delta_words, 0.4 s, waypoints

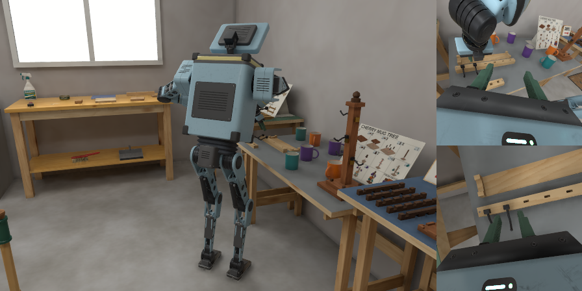R 331 596 2355, 44 89 14, 30 0 -95, 35. L 125 459 2256, 93 31 -21, -22 -1 -97, 66. Base. Camera 706, 0 29 96, 100 0 0

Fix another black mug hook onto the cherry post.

R right 14 down 49 away 8 tipaway 0 L right 0 B500500500
